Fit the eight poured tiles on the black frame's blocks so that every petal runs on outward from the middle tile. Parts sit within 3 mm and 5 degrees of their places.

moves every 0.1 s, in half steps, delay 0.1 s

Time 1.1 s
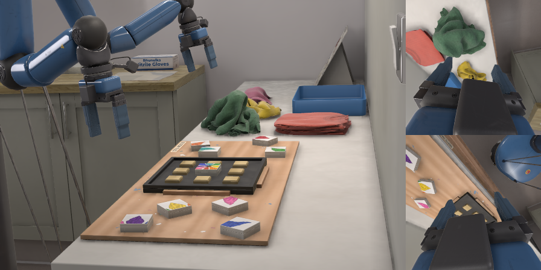C512 R448576607510599500428507569094e385541658 L501563798524597501428517568094e418535770

hold
B502499495
B507496481
B513493463
B519490448
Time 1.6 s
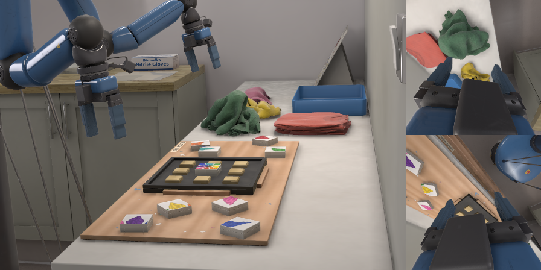C512 R444575602511599499432508573094e385541656 L509563790524597499433517572094e425535766

B522488441
B522488440
B519489446
B515492457
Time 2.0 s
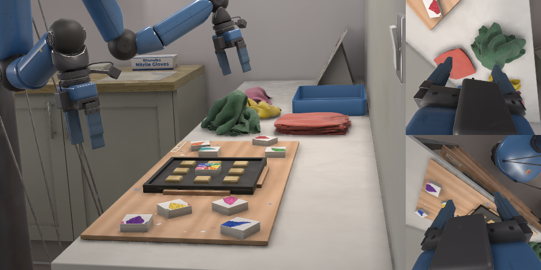C512 R437577584510600498446507584094e386541649 L533564757523597496446516583094e445535750

B509495473
hold
hold
hold
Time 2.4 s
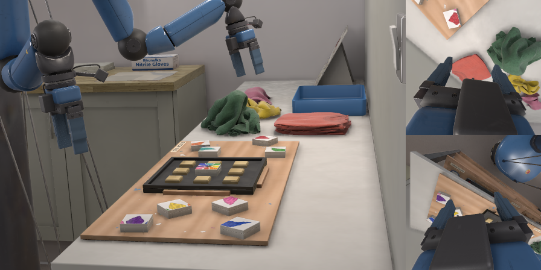C512 R432576581510599498450507586094e386541647 L537563749523597495450516585094e450535746

hold
hold
hold
hold
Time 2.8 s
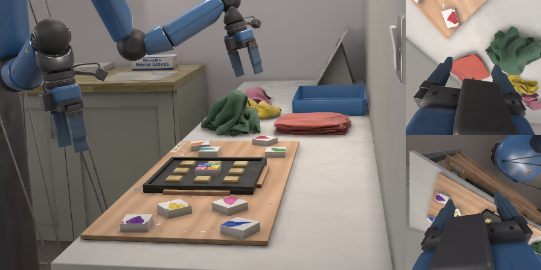C512 R432576581510599497450507586094e386541647 L537563749523597494450517585094e449535746

hold
hold
L493502492492494503476
L486508477485488507500
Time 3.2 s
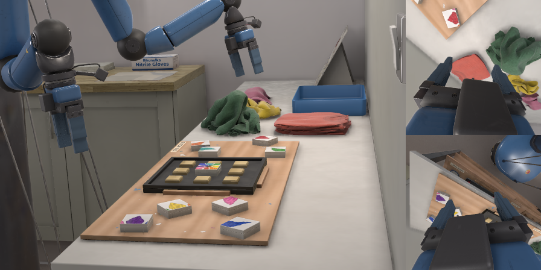C512 R432576581510599497450507586094e386541647 L537563748523597493449518584094e449535746

L478514459480482511500
L471518444477478512500
L463522434475476515500
L457524428476476516500
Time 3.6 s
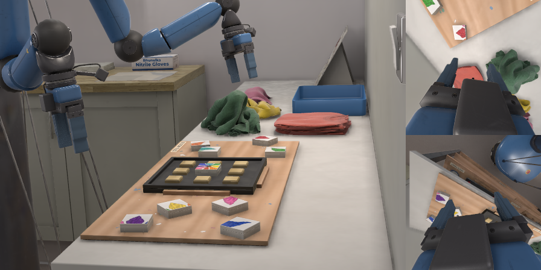C512 R433576581510599498450507586094e386541647 L531567737516597480434526571070e446537744

L454524427476478516500
L456524426475478519500
L459524427475478521500
L459524427478480522500
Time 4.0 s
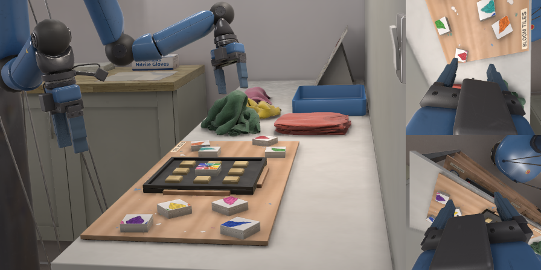C512 R432576581510599497450507586094e386541647 L521573720507593464419527553070e439539742

L458522425478480522500
L456522426478480522500
L457522428479482524500
L455524429479484526500
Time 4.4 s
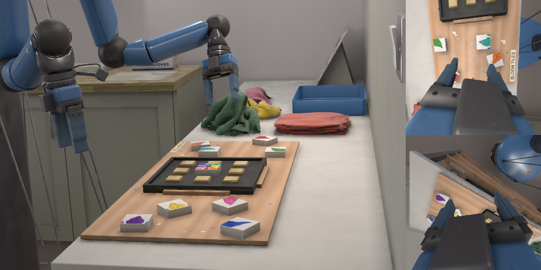C512 R432576581510599497450507586094e386541647 L511578704498586450409518536070e434540741

L460520431479484526500
L465518438481484525500
L472514453485488524500
L478508467487490519500
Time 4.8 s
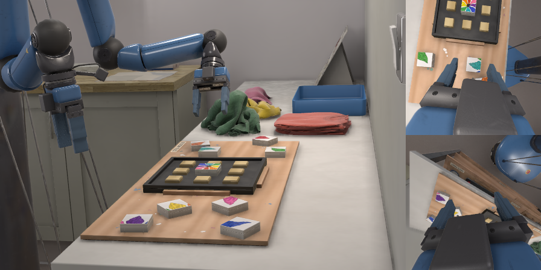C512 R432576581510599497450507586094e386541647 L503582690488577437403504524070e432541740

L490502482491494511500
L496502493
hold
hold
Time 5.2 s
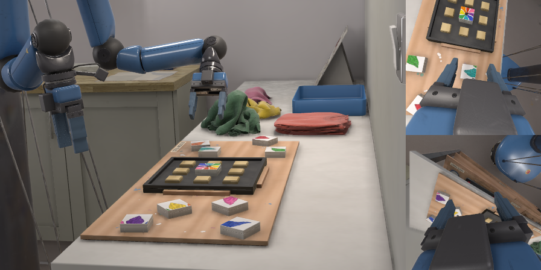C512 R432576581510599497450507586094e386541647 L502583688486574434402500521070e432541740

hold
R500504500 L500504500
R500516500e500518500 L500516500e500518500
R500534500e500536500 L500532500e500536500
R500544500e500544500 L500544500e500544500
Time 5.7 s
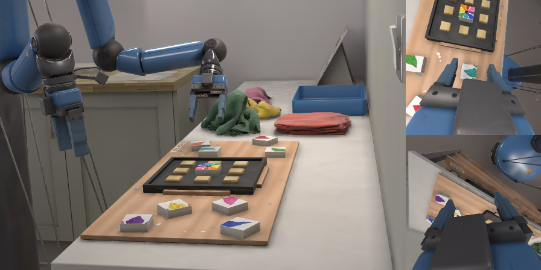C512 R432580581510599498450507586094e386545647 L502587688486574434402500521070e432545740

R500546500e499542503 L500546500e500542500
R500542500e499540503 L500542500e500542500
R500530500e501540497 L500530500e500540500
R500514500e501524497 L500514500e500524500
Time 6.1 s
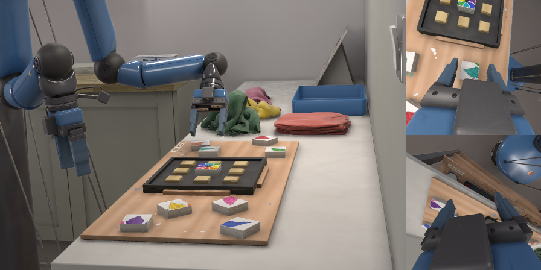C512 R433589581510599497450507586094e386554647 L502596688486574434402500521070e431554740

R498502501
hold
hold
hold
L502516499
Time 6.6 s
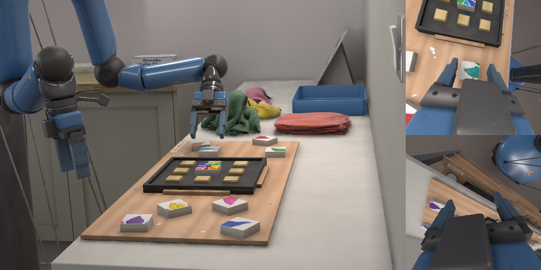C512 R432590581510599497450507586094e386555647 L502597688486574434402500521070e432554740

L506530498
L504536499
L500538500
L498532501
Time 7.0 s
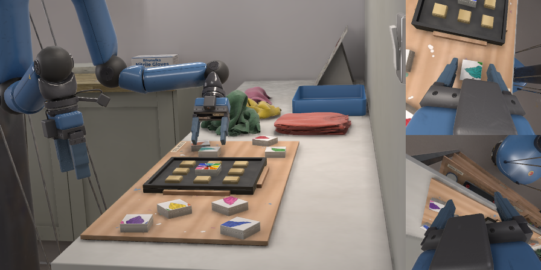C512 R432590581510599498450507586094e386555647 L503603687486574434402500521070e433554740

R500500500 L500520500
L500510500
hold
hold
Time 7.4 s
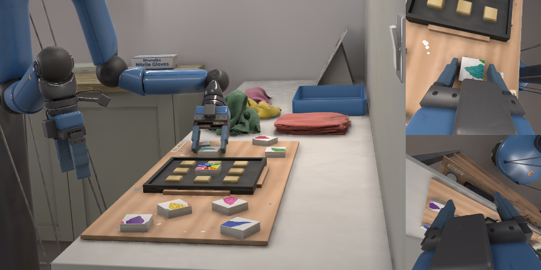C512 R432590581510599497450507586094e386555647 L503607687486574434402500521070e433554740

L500498500500500500474
hold
hold
hold
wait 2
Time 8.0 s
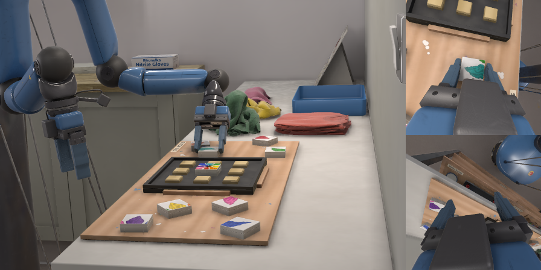C512 R432590581510599497450507586094e386555647 L503607687486574434402500521053e433554740

hold
hold
L498492501
L498482501
L500468500
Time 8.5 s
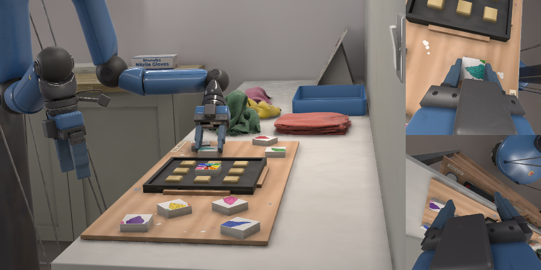C512 R432590581510599497450507586094e386555647 L503606687486574434402500521053e432554740

L500458500500498500500
L503462495500490500500
L503470489500482500500
L504478480500474500500
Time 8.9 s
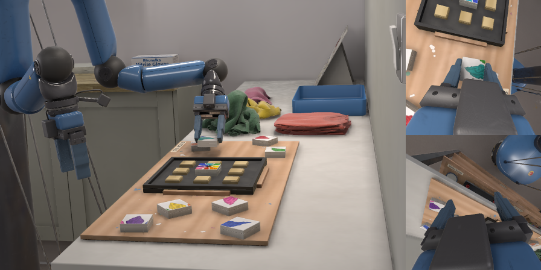C512 R432590581510599497450507586094e386555647 L503598687490574434401500516053e430555740

L506482473500466500500
L506486468498464501500
L506492466500464500500
L505498465499464498500
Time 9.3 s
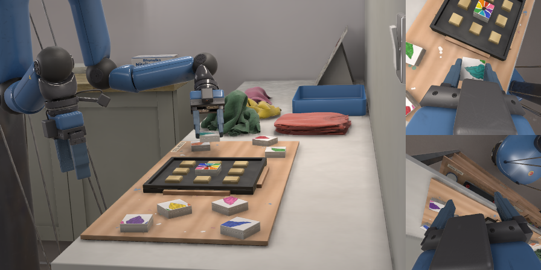C512 R432590581510599497450507586094e386555647 L504594681506574433400500491053e423556740

L506500466499464498500
L506500466500464500500
L506500466500464500500
L504502467500464500500
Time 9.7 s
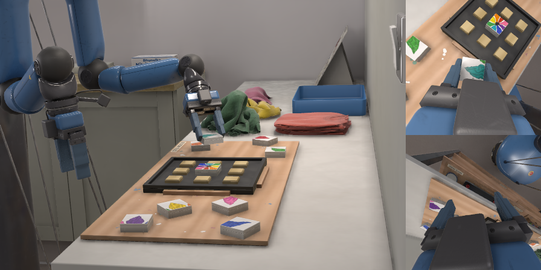C512 R432590581510599497450507586094e386555647 L506594673525574438407500463053e418556741

L504502467500464500500
L504502469500464500500
L504502469498464501500
L504502469498464501500
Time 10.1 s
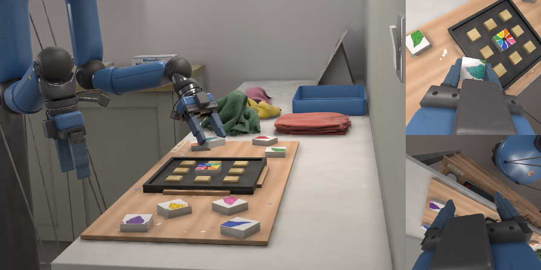C512 R432590581510599497450507586094e386555647 L507595666541574447421500439053e417556741

L504502469500464500500
L503504470500464500500
L502504468500464500500
L503504470500464500500
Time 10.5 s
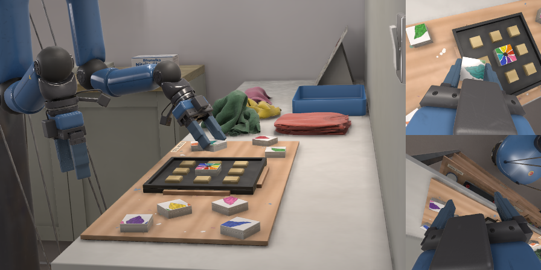C512 R432590581510599497450507586094e386555647 L507596659554574460440500420053e420556738

L503502470500464500500
L503502472500464500500
L503502476500464500500
L501502483500470500500
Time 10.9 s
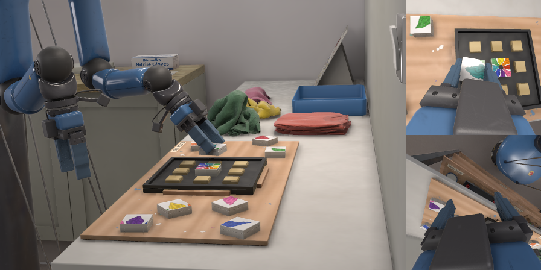C512 R432590581510599497450507586094e386555647 L508597652563574476464501407053e425555729

L501502489500478500500
L500502494498486501500
hold
hold
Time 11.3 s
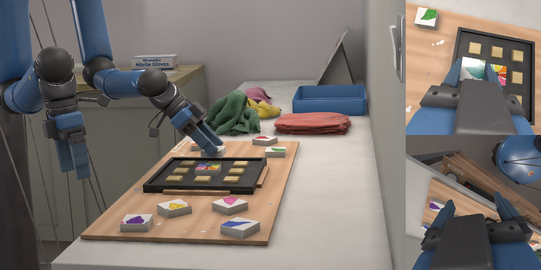C512 R432590581510599498450507586094e386555647 L508597649566574486479500402053e426554725

hold
L499510498502498499500
L499518496
L499520498
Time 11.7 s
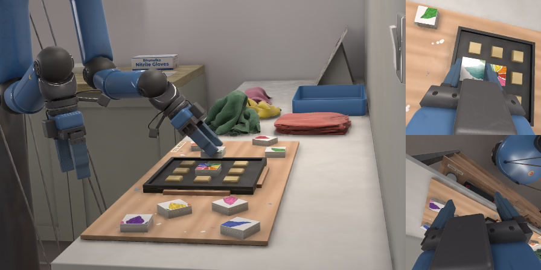C512 R432590581510599497450507586094e386555647 L508599649566574487479501402053e427553724

L500520500
L500516500
L500512500
L500510500
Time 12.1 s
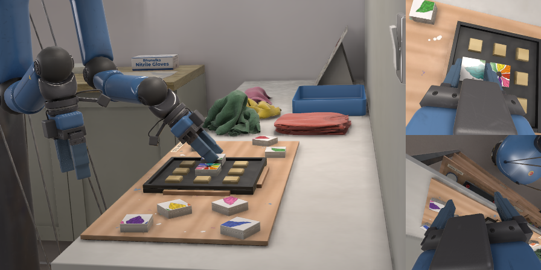C512 R432590581510599497450507586094e386555647 L508603649566574487480501402053e427553724

L500510500
hold
hold
L500500500
hold
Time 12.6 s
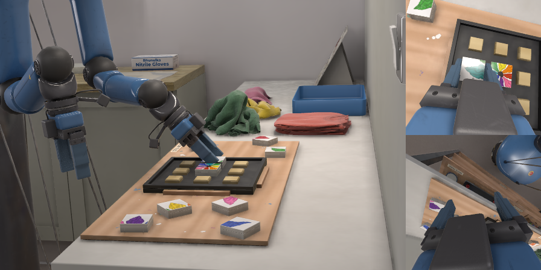C512 R432590581510599497450507586094e386555647 L508604649566574487479501402053e427553724

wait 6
L500500500500500500510
L500500500500500500505
hold
hold
hold
hold
L500496500
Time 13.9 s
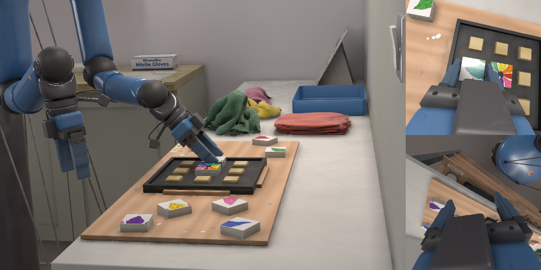C512 R432590581510599498450507586094e386555647 L508604649566574487479501402058e427553724

L500490500
L500484500
L500470500
L503460501
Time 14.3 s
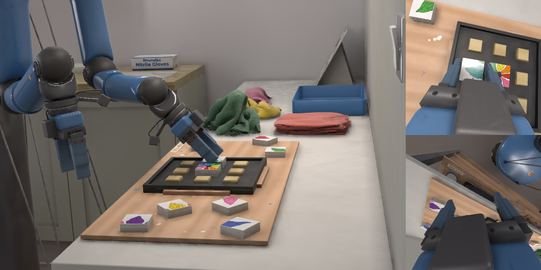C512 R432590581510599498450507586094e386555647 L508600649566574487479501402058e427553724

L511470509
L525482519500498500512
L547488533499498498500
L566492546
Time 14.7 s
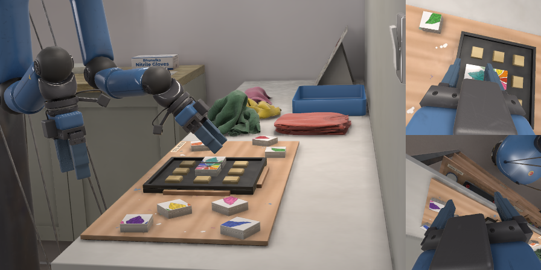C512 R432590581510599498450507586094e386555647 L514595653566574487480500402064e428553725

L578496556
L583498561499498498500
L586502562
L585504560
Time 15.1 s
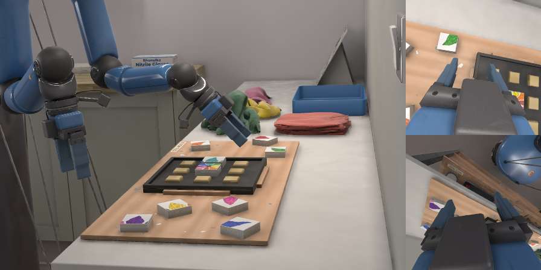C512 R432590581510599498450507586094e386555647 L532595666567573487481500402070e433553727

L580506558499500498500
L572506552499498496500
L554506541
L537502528
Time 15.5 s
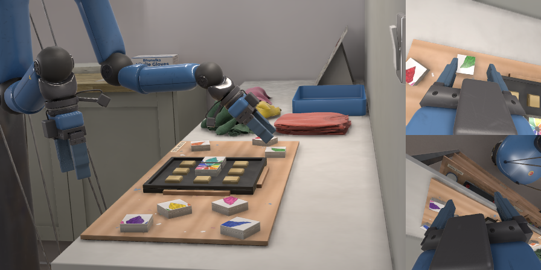C512 R432590581510599498450507586094e386555647 L548596678568572487482500402070e440551727

L520500515
hold
L500500500
L500500500
hold
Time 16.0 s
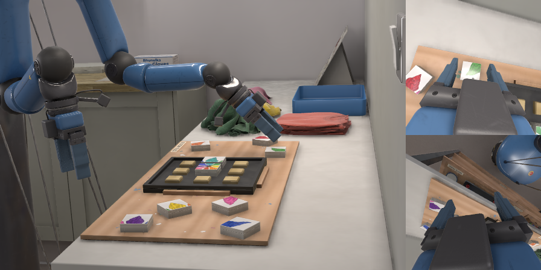C512 R432590581510599498450507586094e386555647 L551597680568572487482500402070e442551727

hold
L500516500
L500530500
L498536501
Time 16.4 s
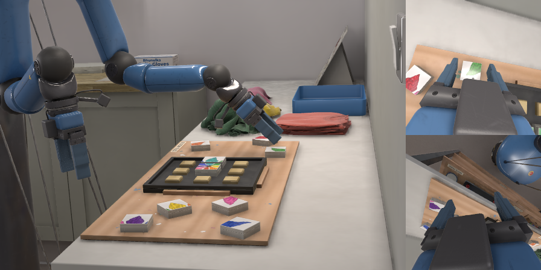C512 R432590581510599497450507586094e386555647 L551600680568572487482500402070e442551727

L498538501
L500532500
L500520500
hold
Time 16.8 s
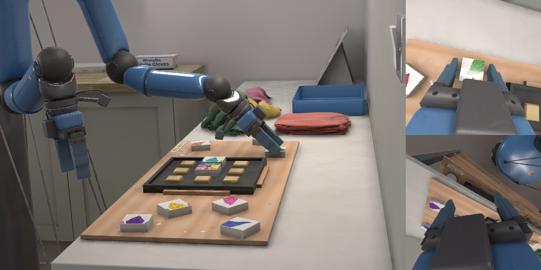C512 R432590581510599497450507586094e386555647 L551607680568572487482500402070e443550727

L498502501
L498500501500500500474
hold
L500500500
hold
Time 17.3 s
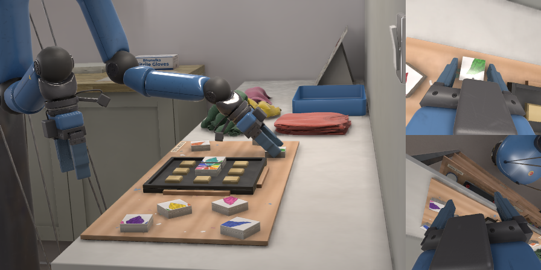C512 R432590581510599498450507586094e386555647 L551607680568572487482500402061e443550727

hold
hold
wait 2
L500490500
L500480500
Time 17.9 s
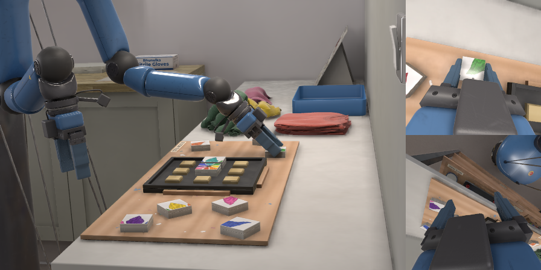C512 R432590581510599498450507586094e386555647 L551607680568572487482500402053e442550727

L500468500
L499458498
L496462495500508500500
L494472489500520500500
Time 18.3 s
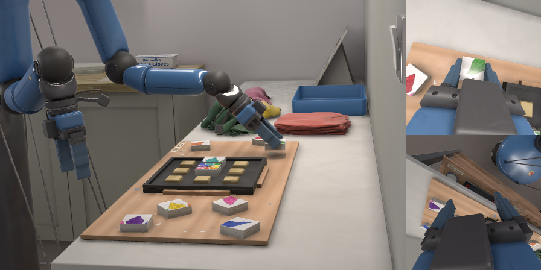C512 R432590581510599498450507586094e386555647 L551599679568572487481500402053e441551727

L490478482500528500500
L485480473500534500500
L479486469500536500500
L478492467500536500500
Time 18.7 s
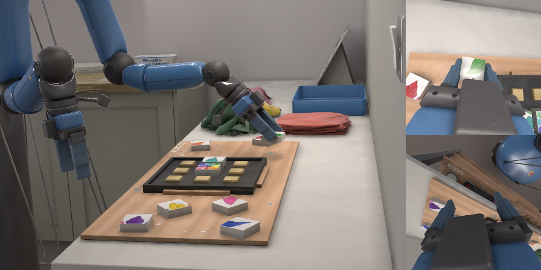C512 R432590581510599498450507586094e386555647 L548595675564572472459500409053e440552729

L478496467499538498500
L477500468500538500500
L477502468500536500500
L477502468500536500500
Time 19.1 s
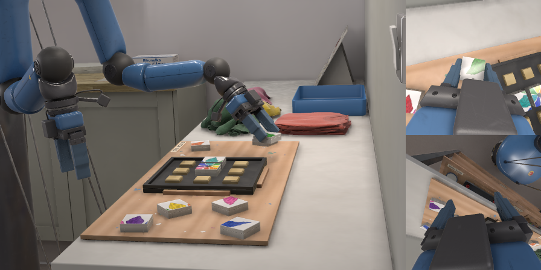C512 R432590581510599498450507586094e386555647 L543594667553572455435501424053e440552730

L475502468500536500500
L475500468500538500500
L475502470500538500500
L475502470500536500500
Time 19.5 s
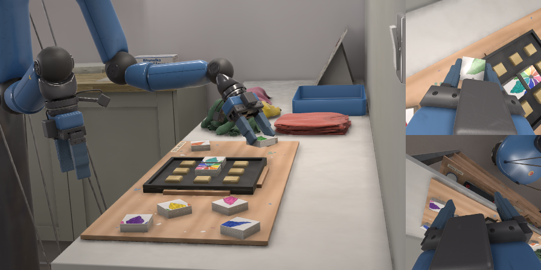C512 R432590581510599497450507586094e386555647 L537595660539572442417501445053e443551729

L475502468500536500500
L473502471500538500500
L473502471501538502500
L473504471501536502500
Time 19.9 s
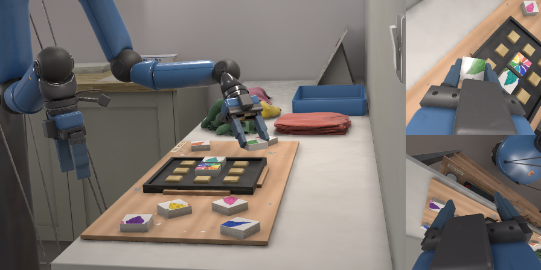C512 R432590581510599497450507586094e386555647 L532596654521572434404501471053e448548727

L473502471498536501500
L474504473498536501500
L475504475500536500500
L478502478500536500500
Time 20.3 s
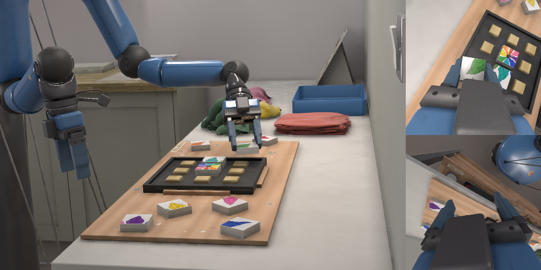C512 R432590581510599497450507586094e386555647 L526597647501571430400500498053e455545723

L482502483500530500500
L488502489500522500500
L492500494500514500500
hold
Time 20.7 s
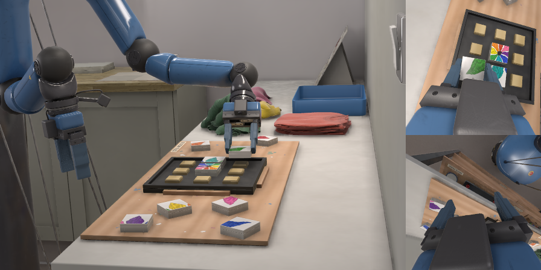C512 R432590581510599498450507586094e386555647 L522597644487571431402500519053e460541720

hold
hold
L501510502500502500500
L499520503
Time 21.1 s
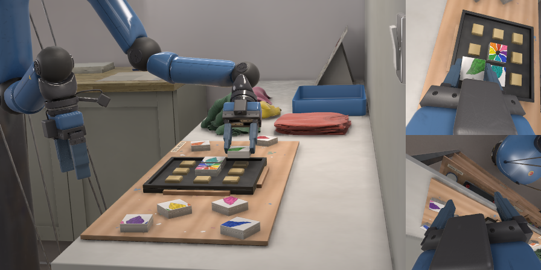C512 R432590581510599497450507586094e386555647 L522598644486571432402500521053e461540719

L501522502
L501520502502500499500
L501516502
L498514501
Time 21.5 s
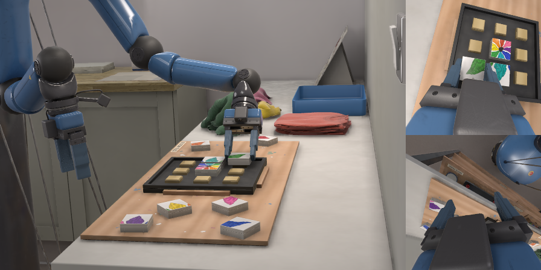C512 R432590581510599498450507586094e386555647 L522603644485572432402500521053e462539719

L500510500
L500508500
L500504500
hold
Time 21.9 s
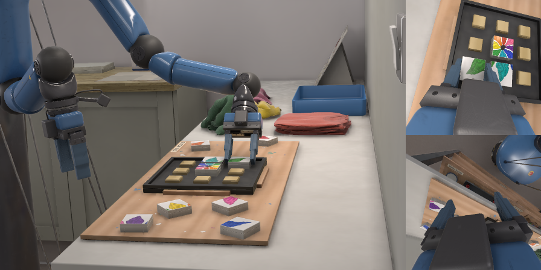C512 R432590581510599497450507586094e386555647 L522604644485572432402500521053e462539719

hold
L500502500500500500510
L500502500500500500505
hold
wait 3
